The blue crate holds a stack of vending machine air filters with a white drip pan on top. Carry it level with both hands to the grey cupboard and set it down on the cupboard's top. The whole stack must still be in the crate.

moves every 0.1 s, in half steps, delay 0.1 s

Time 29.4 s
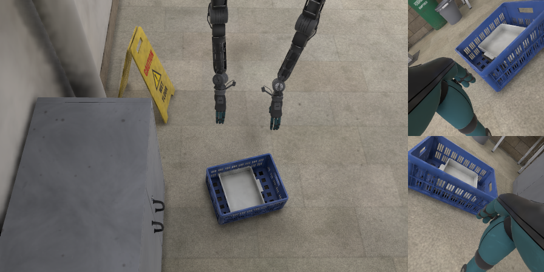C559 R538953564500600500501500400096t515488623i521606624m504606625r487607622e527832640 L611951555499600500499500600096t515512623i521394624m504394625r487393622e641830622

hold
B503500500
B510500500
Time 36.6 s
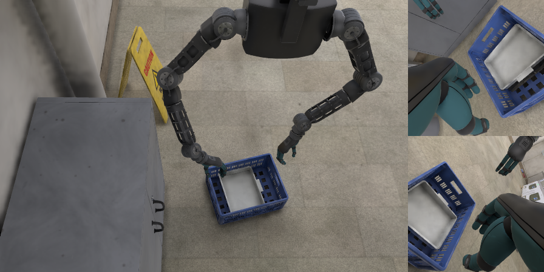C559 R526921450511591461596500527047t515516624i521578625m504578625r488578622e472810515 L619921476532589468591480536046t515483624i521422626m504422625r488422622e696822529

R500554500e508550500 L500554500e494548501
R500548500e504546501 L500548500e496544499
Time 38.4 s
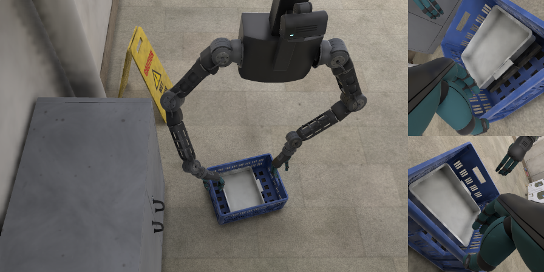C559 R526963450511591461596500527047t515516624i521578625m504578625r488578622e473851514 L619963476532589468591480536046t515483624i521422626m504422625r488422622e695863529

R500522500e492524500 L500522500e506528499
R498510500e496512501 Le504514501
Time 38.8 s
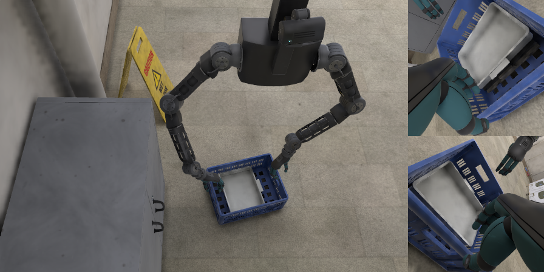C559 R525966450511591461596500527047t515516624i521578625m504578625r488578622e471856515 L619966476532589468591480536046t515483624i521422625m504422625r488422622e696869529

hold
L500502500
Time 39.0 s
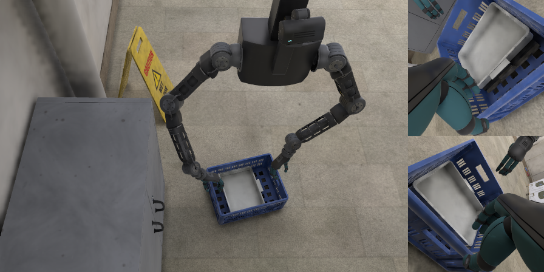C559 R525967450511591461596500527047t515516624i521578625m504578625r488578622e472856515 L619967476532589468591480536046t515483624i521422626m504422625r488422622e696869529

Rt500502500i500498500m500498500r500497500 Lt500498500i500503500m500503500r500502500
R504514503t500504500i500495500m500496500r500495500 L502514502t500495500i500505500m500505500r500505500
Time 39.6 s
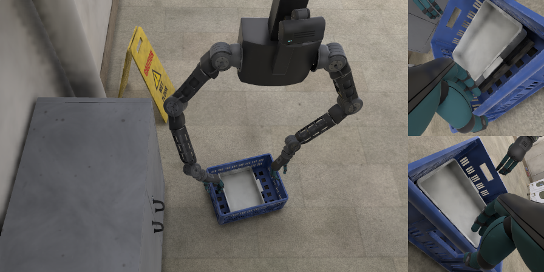C559 R527974451511591461596500527037t515520624i521572625m504573625r488572622e476861515 L620975478532589468592479535035t515479624i521428626m504428625r488428622e694870530

R500544500t500503500i500495500m500496500r500495500 L500544500t500497500i500506500m500505500r500505500
R498532498t500503500i500495500m500496500r500495500 L498532500t500496500i500506500m500505500r500505500
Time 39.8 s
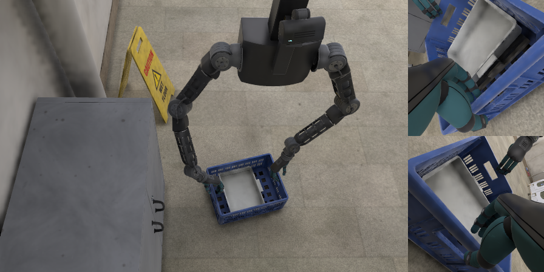C559 R527981452511591461596500527031t515523624i521568625m504570625r488568622e483866514 L621981478532589468592480535029t515476624i521433626m504432625r488432622e689873531

R500522500t500504500i500495500m500496500r500495500 L500520500i500506500m500505500r500505500
R500512500t500500501i500495500m500496500r500495500 L500510500t500496500i500506500m500505500r500505500
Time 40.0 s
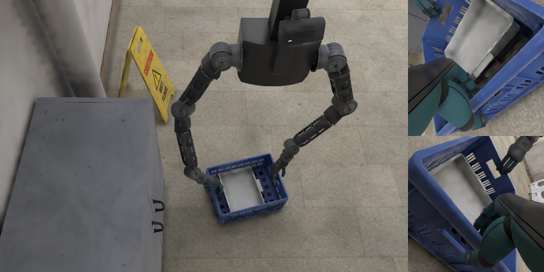C559 R527983451511591461596500527027t515524624i521565625m504567625r488565622e486867513 L620983478532589468592480535024t515474624i521436626m504435625r488435622e687874531

Rt500498500i500495500m500496500r500494500 L502504500t500496500i500506500m500505500r500505500
Ri500495500m500496500r500494500 Lt500496500i500501500m500505500r500505500
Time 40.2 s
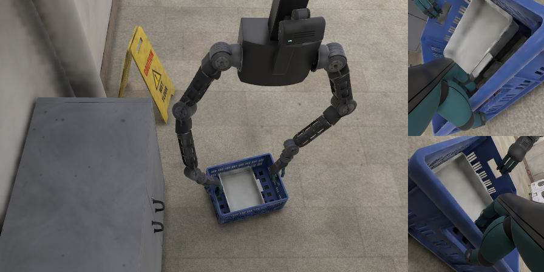C559 R527984452511591461596500527024t515524625i521562625m504565625r488562622e487868513 L620984478532589468592480535019t515472624i521438626m504438626r488438622e687874531

Ri500495500m500496500r500494500 L502502500t500496500m500500499r500505500
Ri500495500m500496500r500494500 Lt500496500m500499499r500505500
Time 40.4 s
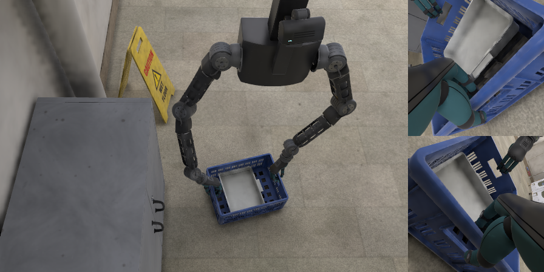C559 R527984451511591461596500527023t515523624i521559626m504562625r487559622e486868513 L620984478532589468592480535016t515470624i521439626m504439626r488440622e687874531

Ri500500499m500496500r500499499 Lt500496500r500501500
Rm500496500r500501499 Lt500496500
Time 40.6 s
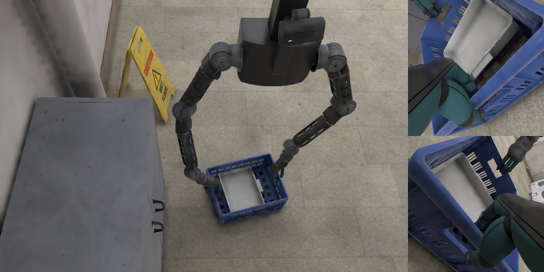C559 R527984452511591461596500527021t515523624i521558626m504561625r487557622e486868513 L620984478532589468592480534015t515468624i521438626m504438625r487441623e687874531

Ri500502500m500495500 Lt500496500
Rm500495500 Lt500496500r500501499
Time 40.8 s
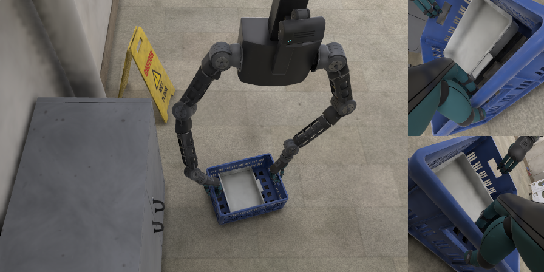C559 R527984451511591461596500527021t515523624i521560625m504558626r487559622e486868513 L620984478532589468592480534012t515465624i521438626m504438625r487440622e687874531

Rt501507499i500498499m500499499r500499500 Lt500496500
Rt501517496i500492497m500497497r500498499 Lt500496500
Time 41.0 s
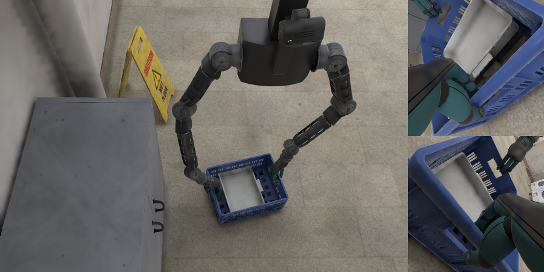C559 R527984452511591461596500527021t515523624i521560625m504557626r487559621e486868513 L620984478532589468592480534011t515463624i521438626m504438625r487440622e687874531

Rt502527492i499487495m500494496r500497499 Lt500496500
Rt503526490i499485494m500492496r501496499 Lt500499499i500503499
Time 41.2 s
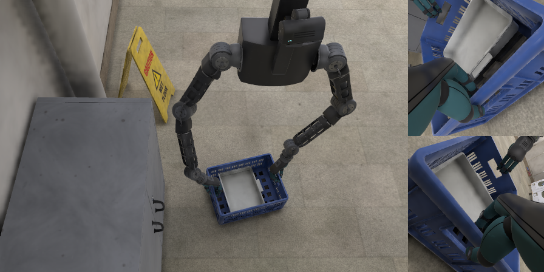C559 R527984452511591461596500527006t516535621i521556624m504557624r487557621e487868513 L620984478532589468592480534009t515462625i521438626m504438625r487439622e687874531

Rt502520492i499485494m501491497 Lt501488495i500510497m500504499r501503499
Rt502520492i499484494m501491497 Lt502477489i499516494m500507497r501505498
Rm501490496r500496499 Lt503472486i499519492m500509496
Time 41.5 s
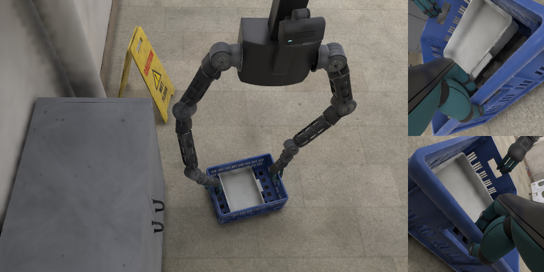C559 R527984452511591461596500527005t516536621i521556624m504556625r488557621e487868513 L620984478532589468592480534007t515460624i521439626m504438625r488440622e687874531

Rt502522491i499483493m500489496 Lt503473487r500505498
Li499518493
Lm501507497
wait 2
L502498500
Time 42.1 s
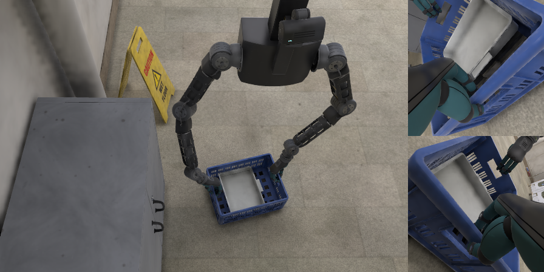C559 R527984452511591461596500528004t516536622i522555625m504555625r487556621e486868513 L620984478532589468592480534005t515460623i521440625m504439624r487440621e687874531

R496494499 L502492500
R496484499e500484500 L502484500e500484500
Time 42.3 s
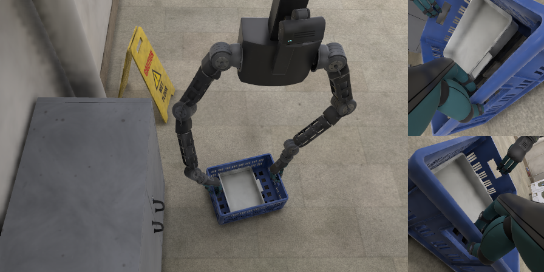C559 R527983452511591461596500528004t516536622i522555625m504555626r487556621e486867513 L621984478532589468592480534005t515459623i521439625m504439624r487440621e687874531

R498472498e502472498 L500472498e498470500
R499460494e502460500 L501460496e498460500
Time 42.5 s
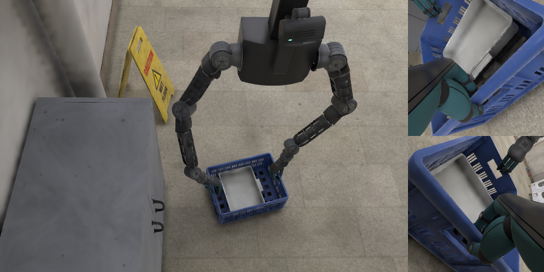C559 R527981453511592461596500528004t516536622i522555625m504555626r487556621e487865513 L621981479532589468592480534005t516459623i521439625m504439624r487440621e687871531

R498452491e494456501 L501452494e502458500
R495444493e485450503 L499444494e508454502
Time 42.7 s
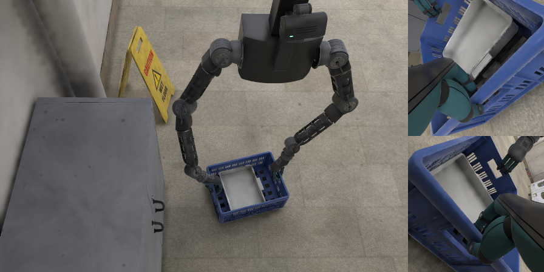C559 R528978452511591461596500528004t516536622i522555625m504555626r487556621e487863513 L621978478532589468592480534005t516459623i521439625m504439624r487440621e687869531

R497446495e485450503 L499448496e506456499
R496450497e489452502 L500450498e504456499
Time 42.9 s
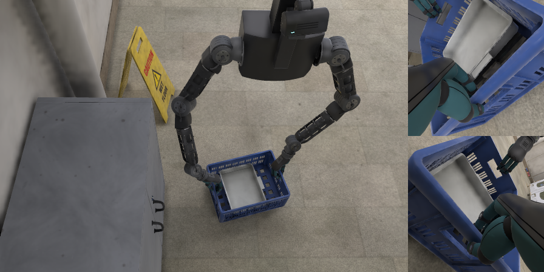C559 R527972452511591461596500528004t516536622i522555625m504555626r487556621e486857513 L621972478532589468592480534005t516459623i521439625m504439624r487440621e688864531

R498452498e493454503 L502452498e504456501
R499452496e495456503 L503454496e502458500
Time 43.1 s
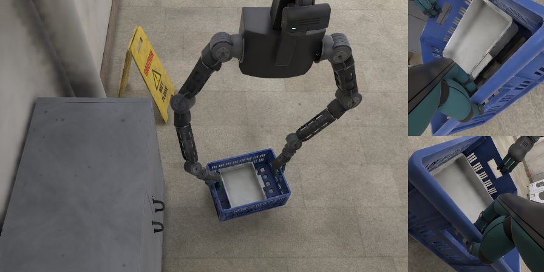C559 R527966452511591461596500528004t516536622i522555625m504555626r487556621e485850513 L620966478532589468592480534005t516459623i521439625m504439624r487440621e688857530

R497456495e498458502 L501458496e500460502
R497456495e496456501 L499456496e500460500
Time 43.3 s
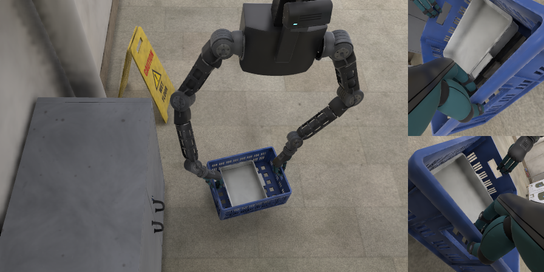C559 R528963452511591461596500528004t516536622i522555625m504555626r487556621e485848513 L621963478532589468592480534005t516459623i521439625m504439624r487440621e688855530

R497456495e496456499 L498456498e502458500
R497456495e498458500 L501456496e500458500
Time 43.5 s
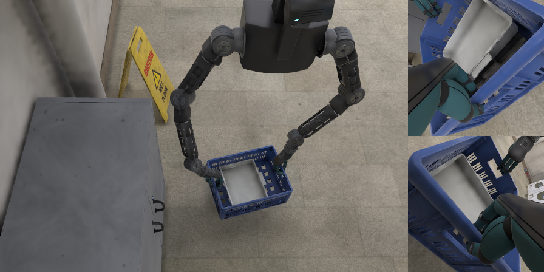C559 R527957452511591461596500528004t516536622i522555625m504555626r487556621e485841513 L620957478532589468592480534005t516459623i521439625m504439624r487440621e688848530

R499454496e496456501 L501456496e502458500
R499454496e496456501 L503456496e502458500
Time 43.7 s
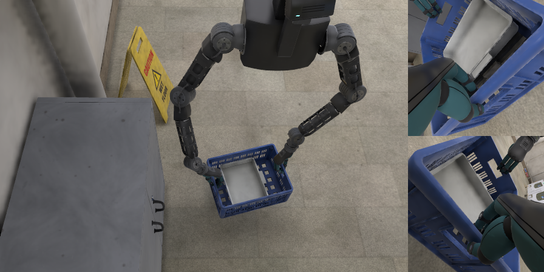C559 R527953452511592461596500528004t516536622i522555625m504555626r487556621e485837513 L620953478532589468592480534005t516459623i521439625m504439624r487440621e688844530

R497454495e496456501 L501454496e502458502
R497456495m501489494e498456502 L501456496e500458502
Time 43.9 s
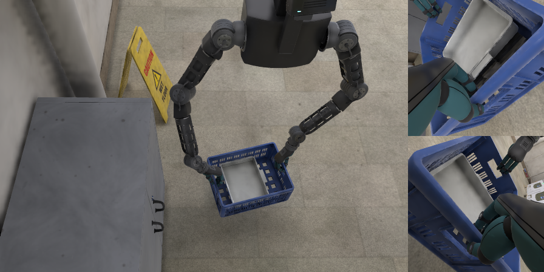C559 R527948452511591461596500528004t516536622i522555625m504555626r487556621e485833513 L621948478532589468592480534005t516459623i521439625m504439624r487440621e688839531

R497454495e496456501 L500456498e500458500
R499454496e496456501 L500456498e502458500
